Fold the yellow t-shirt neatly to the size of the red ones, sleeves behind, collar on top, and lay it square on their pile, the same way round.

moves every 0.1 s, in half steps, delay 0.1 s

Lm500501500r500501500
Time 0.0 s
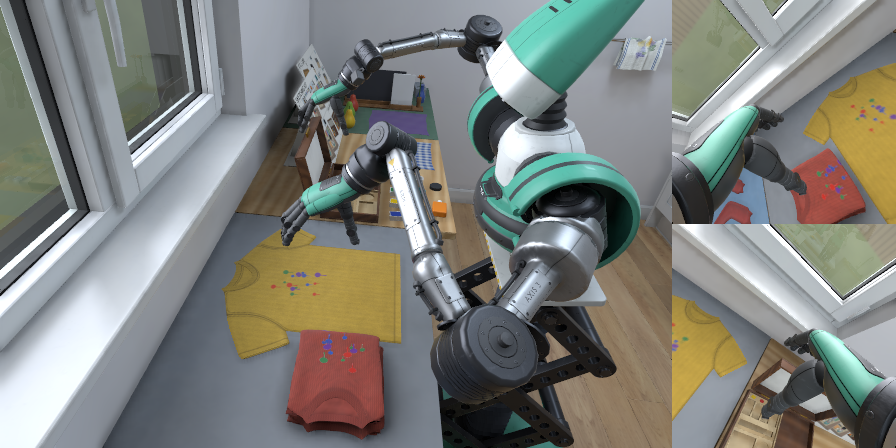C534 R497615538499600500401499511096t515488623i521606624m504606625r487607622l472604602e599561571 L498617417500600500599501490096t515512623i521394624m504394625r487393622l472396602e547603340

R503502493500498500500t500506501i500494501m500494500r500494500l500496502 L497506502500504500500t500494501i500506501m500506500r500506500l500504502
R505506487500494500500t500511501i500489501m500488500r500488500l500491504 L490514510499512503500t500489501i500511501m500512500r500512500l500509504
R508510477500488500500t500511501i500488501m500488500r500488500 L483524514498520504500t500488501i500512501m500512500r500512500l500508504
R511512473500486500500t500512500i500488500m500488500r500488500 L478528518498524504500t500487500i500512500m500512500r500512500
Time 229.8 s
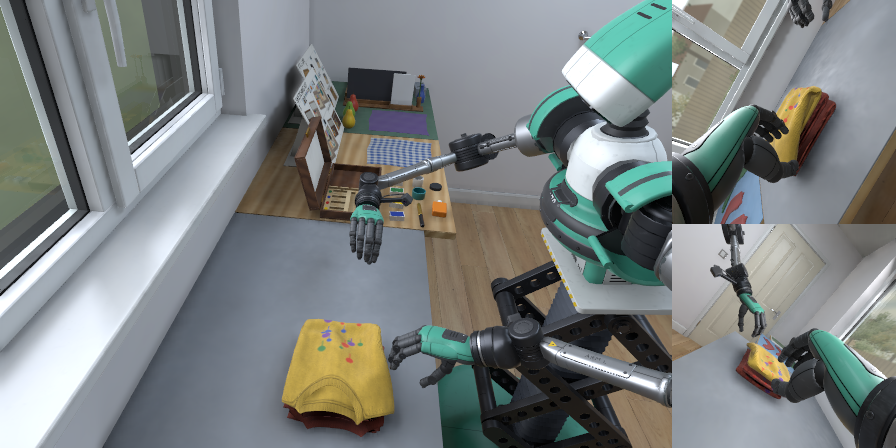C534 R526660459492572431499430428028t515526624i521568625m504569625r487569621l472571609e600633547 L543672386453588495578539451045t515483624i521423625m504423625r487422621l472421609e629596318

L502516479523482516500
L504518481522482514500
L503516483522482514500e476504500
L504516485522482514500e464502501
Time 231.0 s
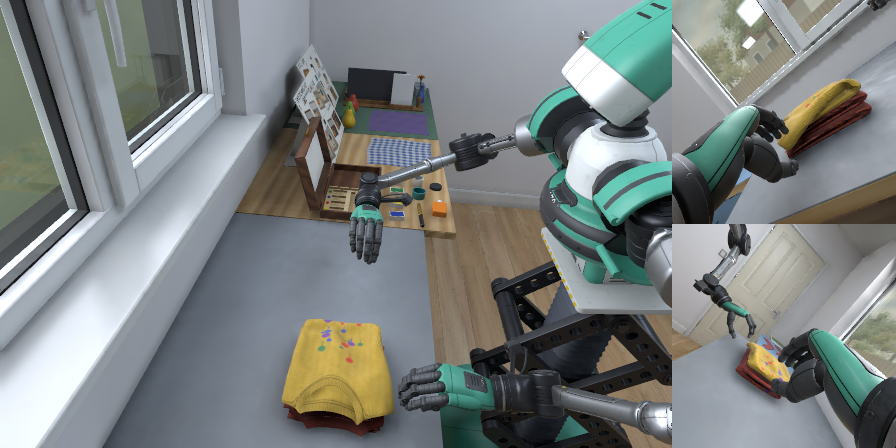C534 R526660459492572431499430428028t515526624i521568625m504569625r487569621l472571609e600633547 L544680379433574508574567492045t515483624i521423625m504423625r487422621l472421609e616600319

hold
L496502501499498503500
L490502502500498507500
L487504502500498510500e478518508
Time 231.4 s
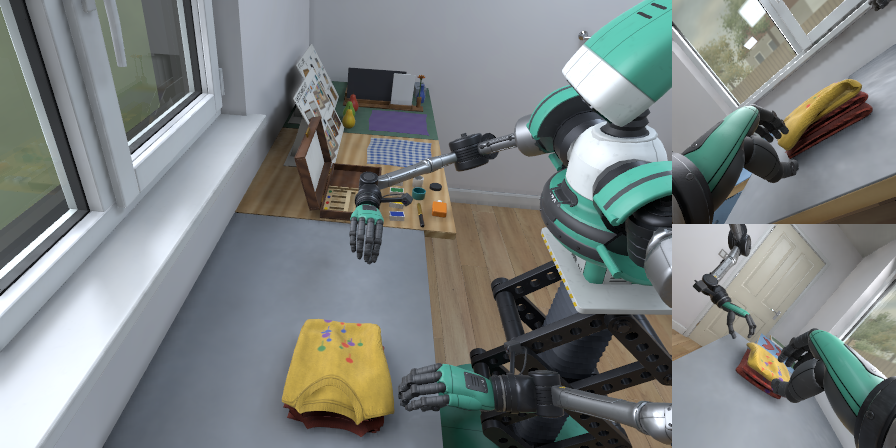C534 R526660459492572431499430428028t515526624i521568625m504569625r487569621l472571609e600632547 L544680380432573507572569493045t515483624i521423625m504423625r487422621l472421609e614601320

L484504501501496512500e478520508
L484506501501496512500
L480504502500496514500
L480506502500496514500
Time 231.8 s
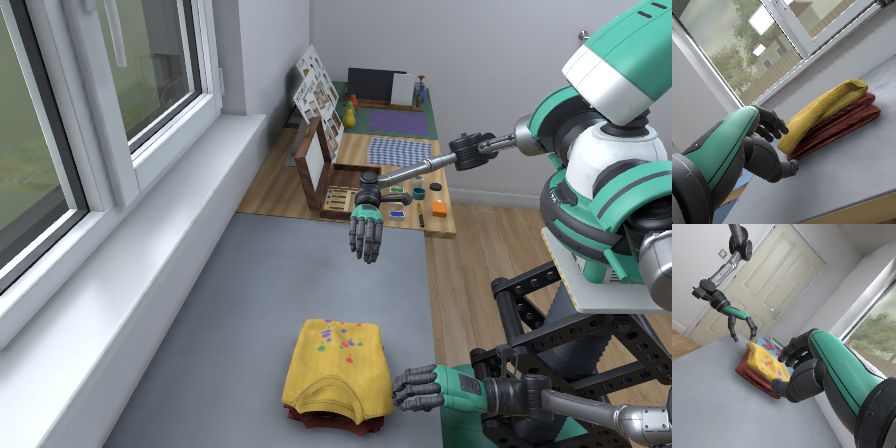C534 R526660459492572431499430428028t515526624i521568625m504569625r487569621l472571609e600632547 L540681380425566506566575494045t515483624i521423625m504423625r487422621l472421609e609605322

L480504502500496514500
L481502504501496512500
L481502504500496510500
L482504503501496509500
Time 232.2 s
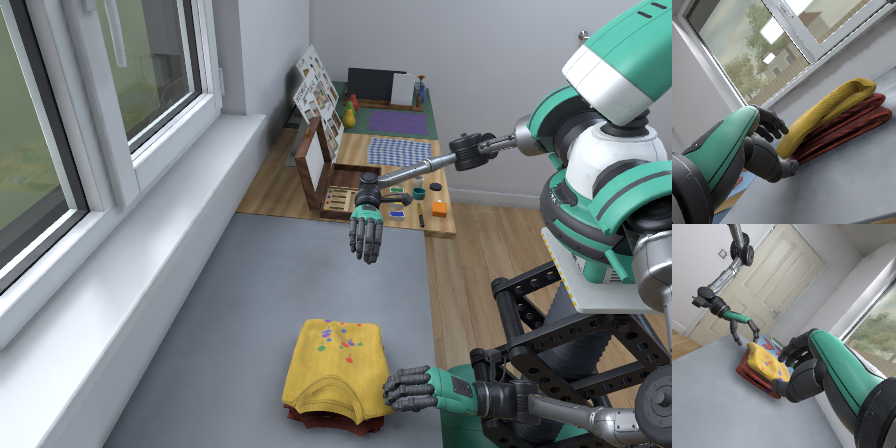C534 R526660459492572431499430428028t515526624i521568625m504569625r487569621l472571609e600632547 L535682380420560504559580497045t515483624i521423625m504423625r487422621l472421609e604609324

L482504503501496509500
L483502500500498507500
L486500500499498506500
L488500501499498506500
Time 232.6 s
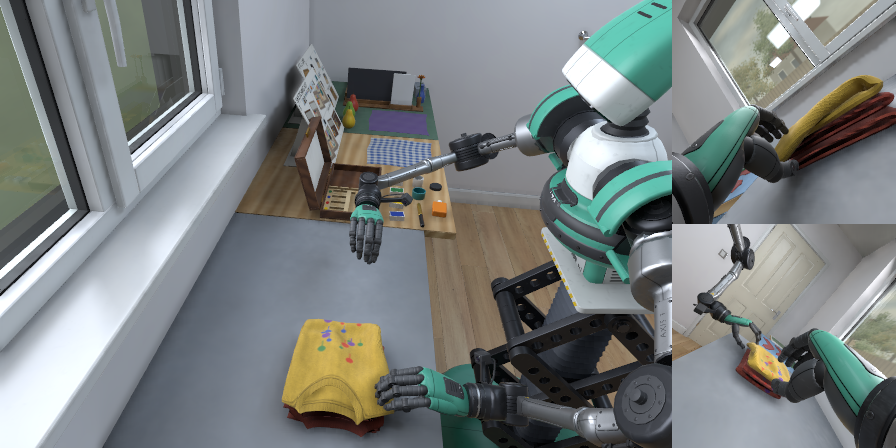C534 R526660459492572431499430428028t515526624i521568625m504569625r487569621l472571609e600632547 L532682380417555503555583498045t515483624i521423625m504423625r487422621l472421609e601612326

L491500501499498506500
L493500500
hold
L500500500
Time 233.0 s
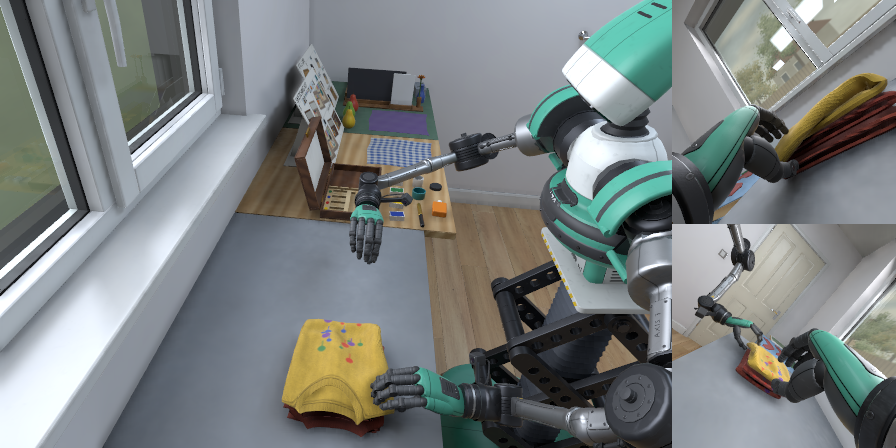C534 R526660459492572431499430428028t515526624i521568625m504569625r487569621l472571609e600632547 L530682380415553502553585498045t515483624i521423625m504423625r487422621l472421609e599613327

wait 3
L500494500503500501500t500497500i500502500m500502500r500502500l500502500
L500488500t500495500i500505500m500505500r500505500l500505500
L500484500t500495500m500505500
L500484500t500495500i500504500m500505500r500505500l500505500
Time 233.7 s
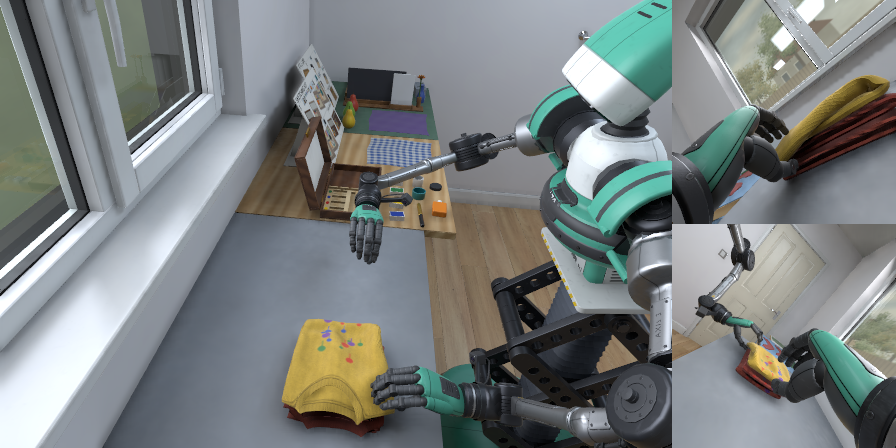C534 R526660459492572431499430428028t515526624i521568625m504569625r487569621l472571609e600632547 L530681381415553502553585499039t515480624i521426625m504426625r487425622l472424609e600612327

L499484498t500496500i500504500m500505500r500505500l500505500
L497486499t500496500i500504500m500505500r500505500l500505500
L497488499t500496500i500504500m500505500r500505500l500505500
L497490499t500496500i500504500m500505500r500505500l501505500
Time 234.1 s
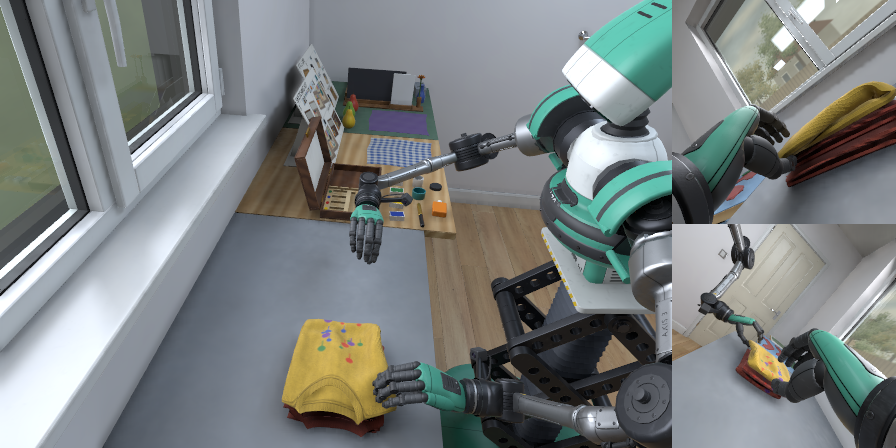C534 R526660459492572431499430428028t515526624i521568625m504569625r487569621l472571609e600632547 L530678381415553502553585499028t515475624i521431625m504432625r487431621l472430609e602611326

L496494501t500496500i500504500m500505500r500505500l501505500
L496496501t500495500i500504500m500505500r500505500l500505500
L496498501t500495500i500504500m500505500r500505500l500505500
L497500499t500495500i500504500m500505500r500505500l500505500
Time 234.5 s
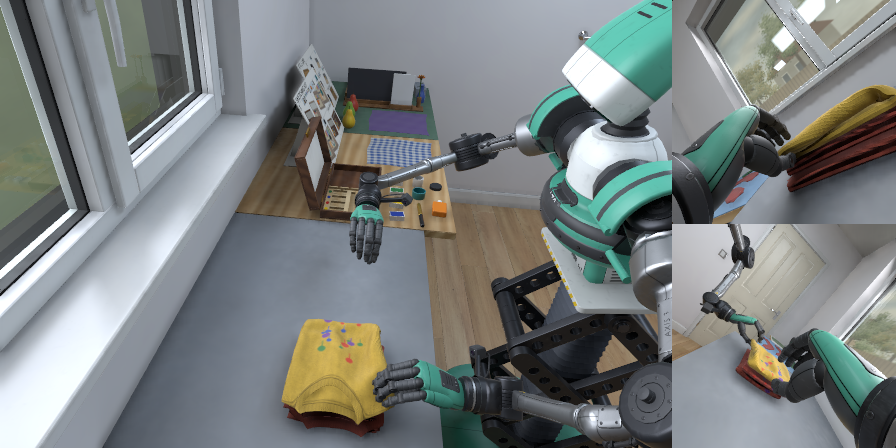C534 R526660459492572431499430428028t515526624i521568625m504569625r487569621l472571609e600632547 L529677380415553502553585499018t515470625i521436625m504438626r487438622l472437609e602610326

L497500499t500495500i500504500m500506500r500505500l500505500
Lt500495500i500504500m500506500r500505500l500505500
Lt500495500i500505500m500506500r500505500l500505500
L498500501t500495500i500505500m500506500r500505500l500505500
